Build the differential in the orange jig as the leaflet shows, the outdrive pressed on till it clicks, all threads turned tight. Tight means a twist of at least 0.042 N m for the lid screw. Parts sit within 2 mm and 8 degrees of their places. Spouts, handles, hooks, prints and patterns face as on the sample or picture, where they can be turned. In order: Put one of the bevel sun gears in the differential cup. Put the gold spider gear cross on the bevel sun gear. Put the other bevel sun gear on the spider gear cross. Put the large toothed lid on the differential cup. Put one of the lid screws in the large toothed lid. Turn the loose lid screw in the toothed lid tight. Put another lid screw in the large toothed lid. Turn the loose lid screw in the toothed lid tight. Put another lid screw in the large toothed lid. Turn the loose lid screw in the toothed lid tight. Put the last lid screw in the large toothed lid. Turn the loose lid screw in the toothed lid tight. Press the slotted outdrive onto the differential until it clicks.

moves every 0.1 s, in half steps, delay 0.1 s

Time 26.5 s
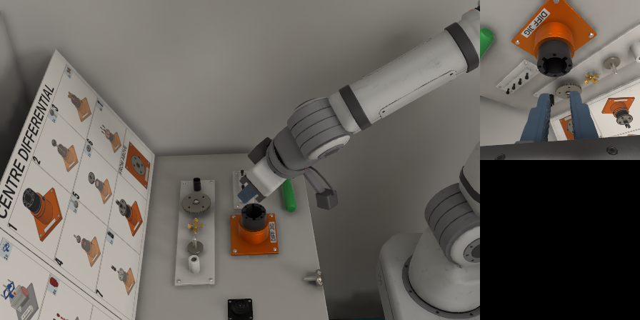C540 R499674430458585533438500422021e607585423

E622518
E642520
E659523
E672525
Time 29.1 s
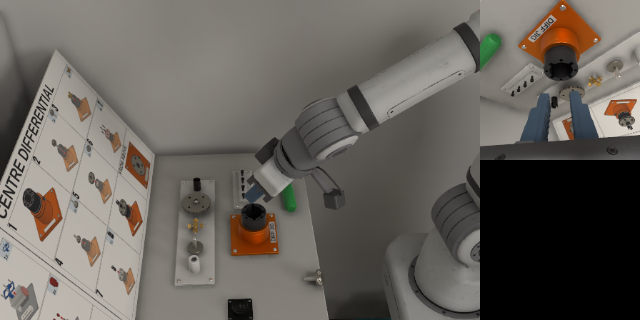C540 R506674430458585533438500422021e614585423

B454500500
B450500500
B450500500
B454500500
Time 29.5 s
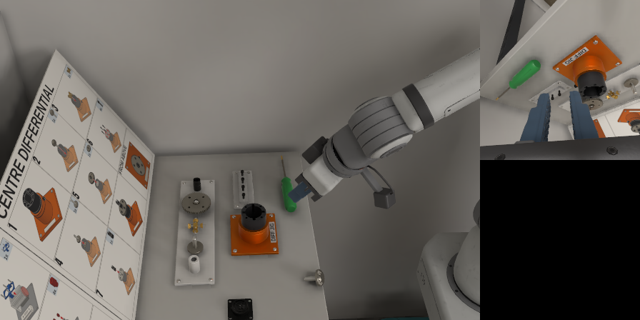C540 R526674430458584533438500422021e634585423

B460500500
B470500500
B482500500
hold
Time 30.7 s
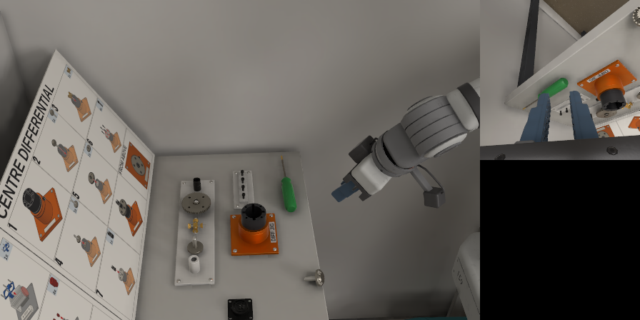C540 R539674430458585533438500422021e647585423

E365475
E347472
E333470
E323468
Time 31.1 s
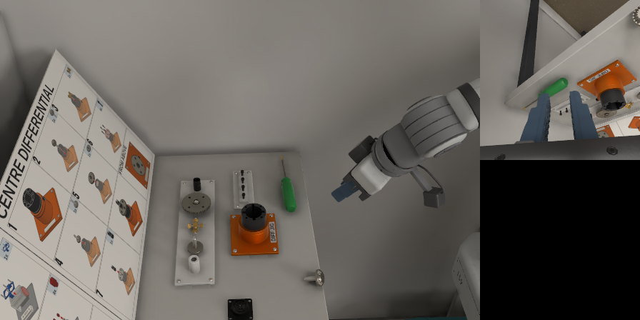C540 R539674430458585533438500422021e647585423

E318467
E317466
E321467
E330469
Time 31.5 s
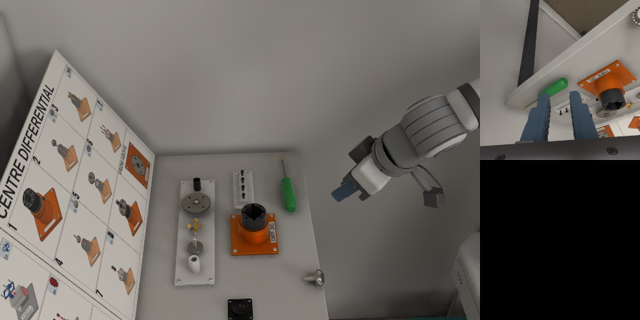C540 R539674430458585533438500422021e647585423

E343471
E360474
E381478
E405483
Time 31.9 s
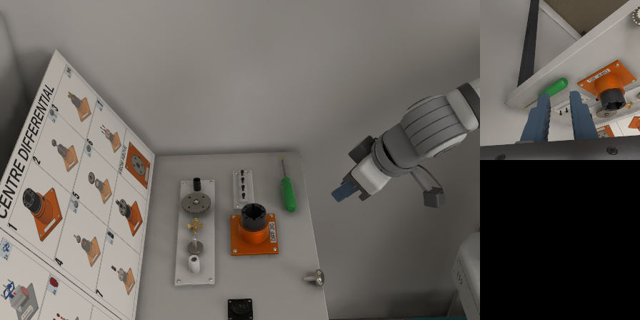C540 R539674430458585533438500422021e647585423

E432488
E459493
hold
hold
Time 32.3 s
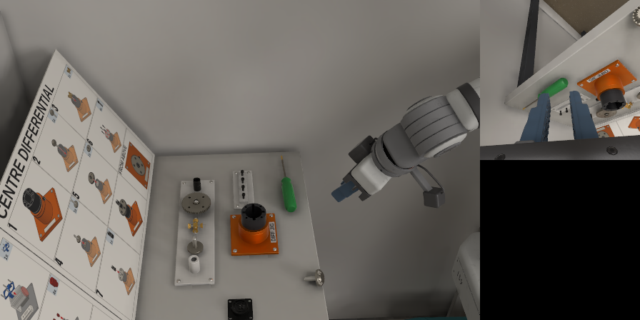C540 R539674430458585533438500422021e647585423

hold
hold
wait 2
R499500496496506501516
R498500492493512504500
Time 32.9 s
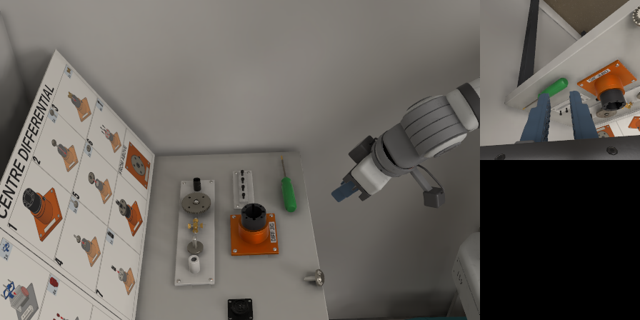C540 R539674430458585533437500422021e647585423

R496500487486522509500
R494500481479534513500
R490500476473546515500
R489502472467552516500
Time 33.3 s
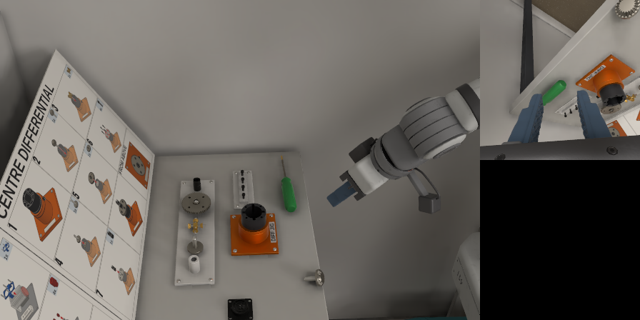C540 R538674427459586531424486437037e645585424

R488502468465556517500
R488500468465558517500
R488500468465558517500
R488500468465558517500
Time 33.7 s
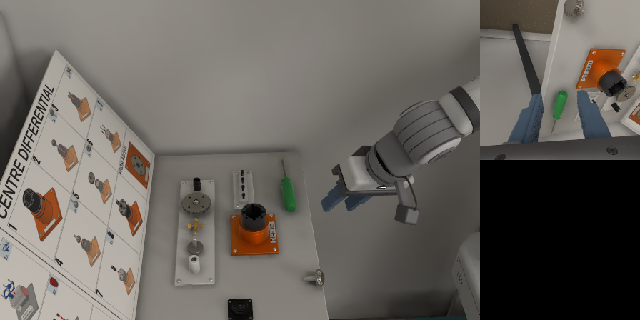C540 R535674420460588527409465478037e641585423

R488500468465558515500
R488502468466560512500
R491506471466560512500
R492510473466560512500
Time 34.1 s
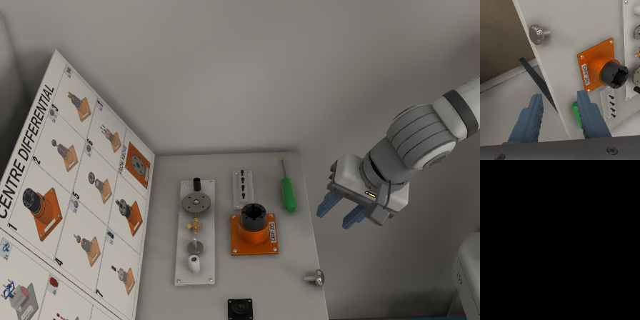C540 R533675413461590522414456528037e638584423

R493516477468560512500
R492522480467560510500
R492524481467562510500
R495524483467562510500
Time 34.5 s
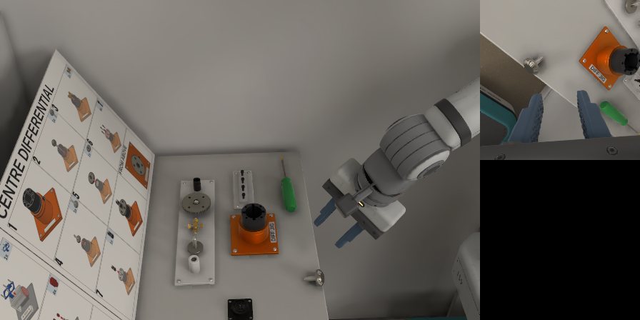C540 R531678409462591517440462571037e634584422

R495528483467562508500
R495528483469560507500
R495528483469560507500
R495528485470560505500
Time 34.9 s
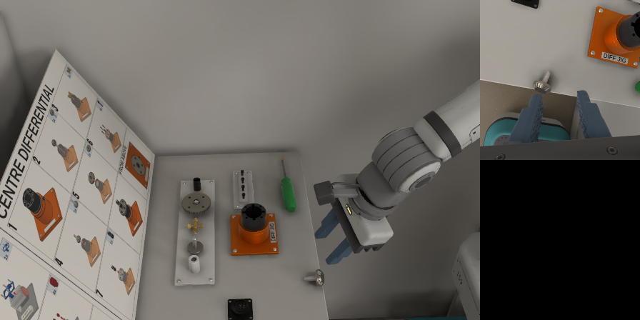C540 R530684405464592513480479596037e629584420

R496524487474554504500
R495520489478544505500
R498512492484532503500
R499508496490520501500
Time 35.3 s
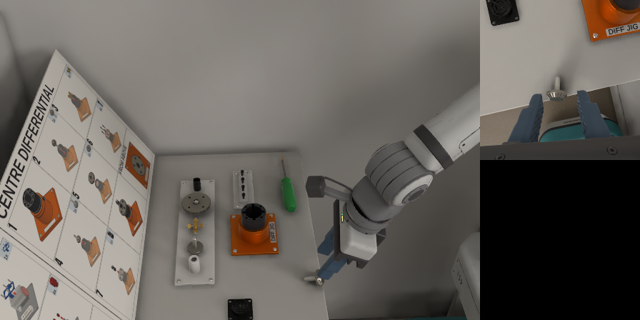C540 R529689402465593509517497598037e625584419

hold
R499502498498502501500
R500500500
hold
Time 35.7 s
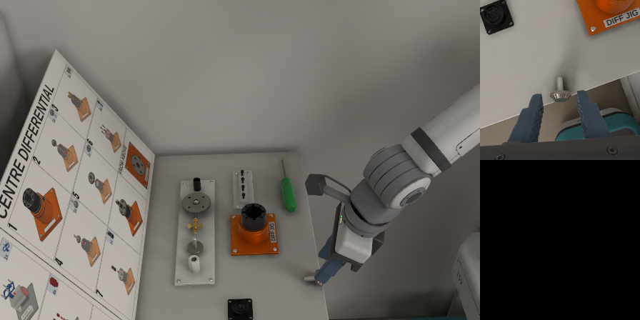C540 R529690402465593508523500597037e625584419

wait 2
R498506501501502502500
R496514501501506504500
R496524501501506504500
R496528501501506504500
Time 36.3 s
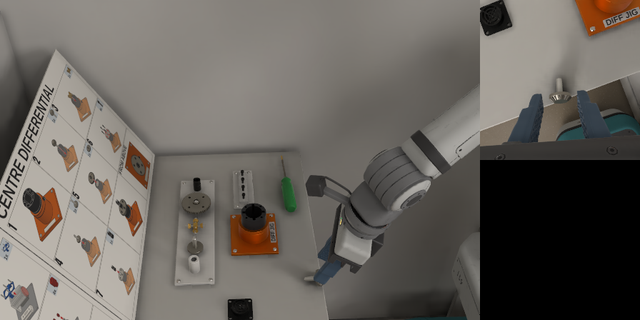C540 R529692402464593510526500597037e623585418

R498526501
R500520500
R500512500
hold
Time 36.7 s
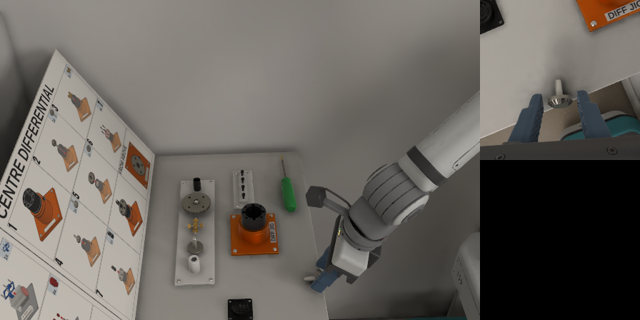C540 R528697402463592511528500596037e620585417

hold
R500498500500500500485
hold
hold
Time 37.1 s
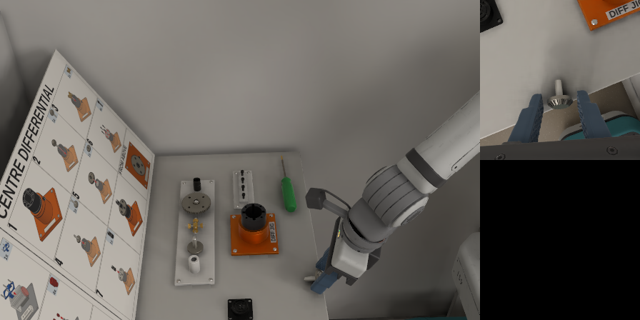C540 R528697402463592511528500596029e620585417

hold
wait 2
R500488500500500500494
R500476500
R500464500
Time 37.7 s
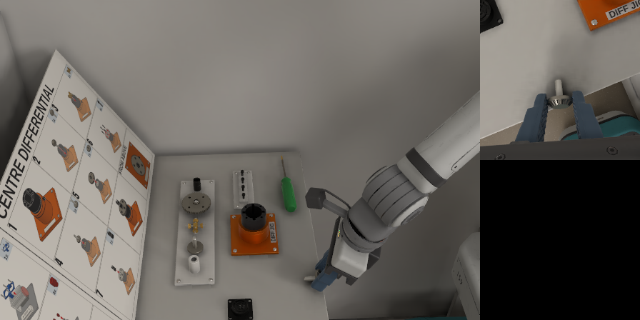C540 R528696402463592511527500596027e622585418

R500458500
R501456502498504499500
R499460504494510500500
R494470508487522500500
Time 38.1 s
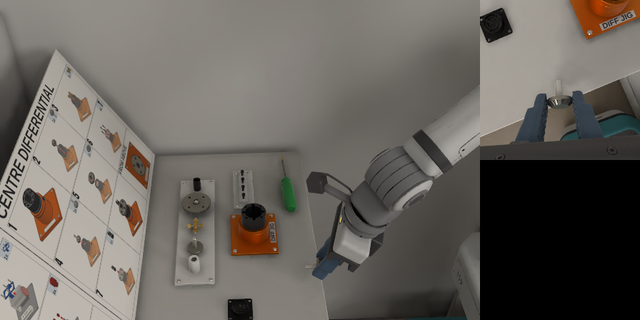C540 R528687402463592510530501596027e627584420

R490476509480534498500
R487478512474548496500
R484474517468556497500
R483472520466560498500
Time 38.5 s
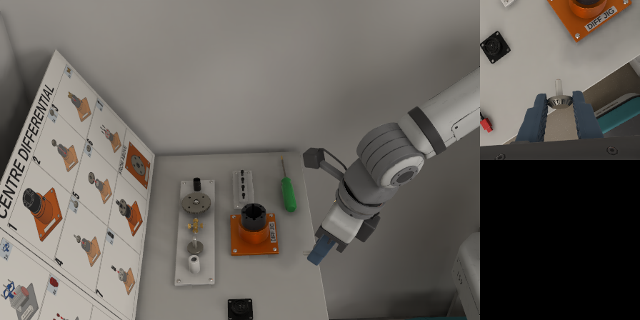C540 R526682405467594505555514582027e627584420

R481472520464560498500
R479478521463560497500
R477484522464560498500
R474492525462560499500
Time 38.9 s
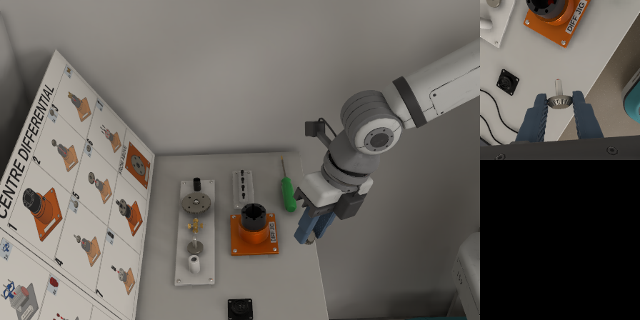C540 R522677409469595494584530544027e625584421

R473496527462560499500
R471500530462560499500
R471500528462558499500
R469498528461558502500
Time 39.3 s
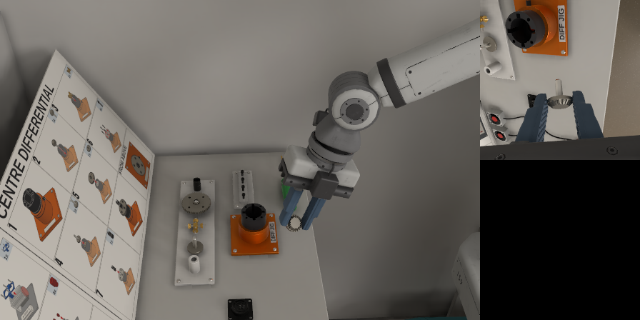C540 R516676415465592483594535494027e622585422

R470498530461558502500
R470500530459558502500
R470498530459556502500
R468498531457556503500
